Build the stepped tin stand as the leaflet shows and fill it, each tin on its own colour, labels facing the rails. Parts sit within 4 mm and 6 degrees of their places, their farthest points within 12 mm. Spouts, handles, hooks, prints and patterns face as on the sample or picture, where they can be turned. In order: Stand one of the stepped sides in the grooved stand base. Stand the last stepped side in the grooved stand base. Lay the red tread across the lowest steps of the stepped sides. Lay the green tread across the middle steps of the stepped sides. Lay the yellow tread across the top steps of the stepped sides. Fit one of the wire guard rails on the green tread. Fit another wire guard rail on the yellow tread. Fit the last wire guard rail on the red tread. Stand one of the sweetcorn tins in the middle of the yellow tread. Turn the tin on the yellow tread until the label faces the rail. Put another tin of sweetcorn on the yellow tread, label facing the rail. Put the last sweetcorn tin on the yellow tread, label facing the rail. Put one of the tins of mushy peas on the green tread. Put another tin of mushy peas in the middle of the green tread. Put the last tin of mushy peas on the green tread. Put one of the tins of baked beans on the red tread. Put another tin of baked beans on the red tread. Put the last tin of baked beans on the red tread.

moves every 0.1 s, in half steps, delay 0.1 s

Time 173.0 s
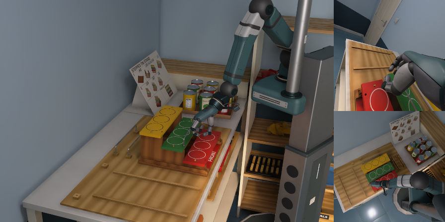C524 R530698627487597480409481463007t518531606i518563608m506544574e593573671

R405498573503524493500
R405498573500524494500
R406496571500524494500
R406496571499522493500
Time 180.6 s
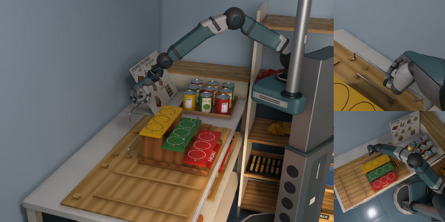C524 R474684679499596473404507528000t518538606i519552608m507545563e576584695

R604478469495500496500i502489493
R601484470495500496500
R597490471495500496500
R584500474495500496500
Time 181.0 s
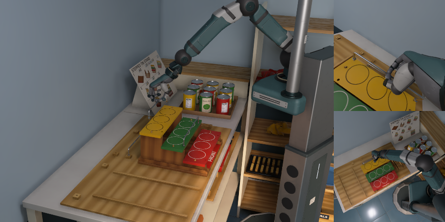C524 R495681673500595470404509528000t518538606i519552608m507545563e589570693

R568512478
R543516485
R518510492498500499500t502508496i502492495
Rt501505497i501494496
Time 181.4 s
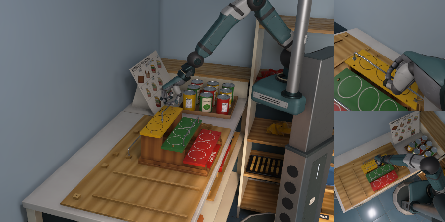C524 R505683670501595468404511528000t518538606i519552608m507545563e592567692

hold
hold
R498516495501500498500
R495530491499500497500
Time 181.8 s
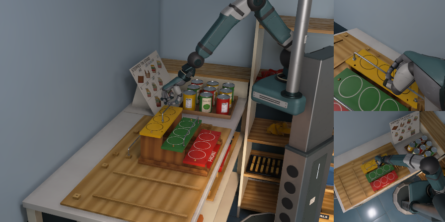C524 R504684670502595468405511528000t518537606i519552608m507545563e592568692

R495532491
R497520497
R502514501
R502510501
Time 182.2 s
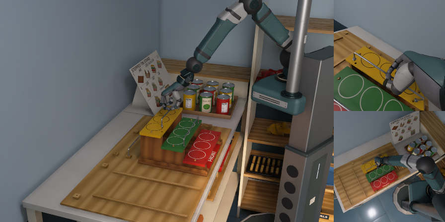C524 R504689669502595467405512528000t518537606i519552608m507545563e588571691

R501512498
R499512497
hold
R502502501
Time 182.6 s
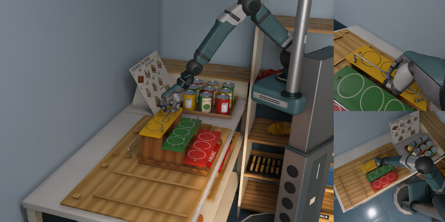C524 R504691668502594467405512528000t518537606i519552608m507545563e587572691

hold
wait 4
R501500503
hold
hold
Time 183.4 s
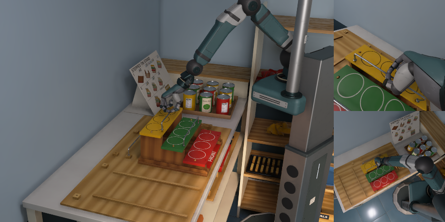C524 R504691669502595467405512528000t518537606i519552608m507545563e587572691

Rt501507497i502493495
Rt501508496i502492495
R500496500t500509496i501491494
R499490497t500511494i499490492
R501490498t500512494i500489492
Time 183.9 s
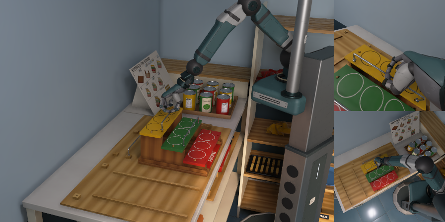C524 R504691669502595467405512528000t518537607i521552608m507545563e588571691

Rt501512493
Rt502510494i502491494
Rt502507496i502494496
Rt502506497i501495497
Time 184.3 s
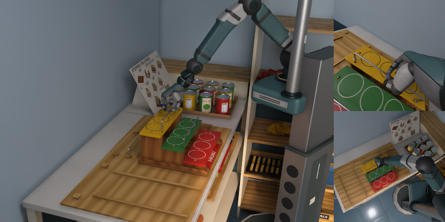C524 R504690669502595467405512528000t517537607i519552608m507545563e588571691

R500496500
R500490500t501507496i500494496
R500490500
Rt501508495i501493495
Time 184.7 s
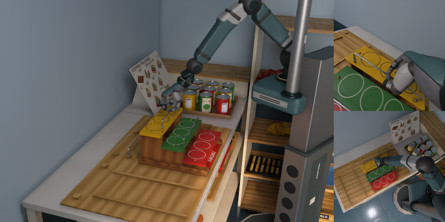C524 R504689669502595467405512528000t518537607i519552608m507545563e589570691

Rt501506497i501495497
Ri501495497
hold
R500496500
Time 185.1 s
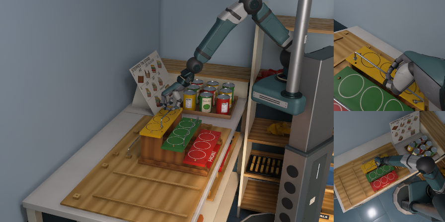C524 R504689669502595467405512528000t518537607i519552608m507545563e589570691

R500490500
R500490500
hold
hold
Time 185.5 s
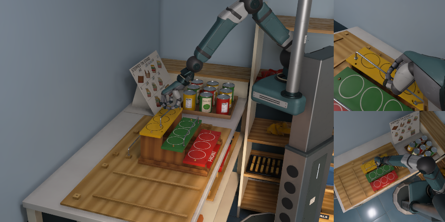C524 R504687669502594467405512528000t518537607i519552608m507545563e589570691

hold
R500502500502496501500
R500506500506492500500
R500510500504492500500
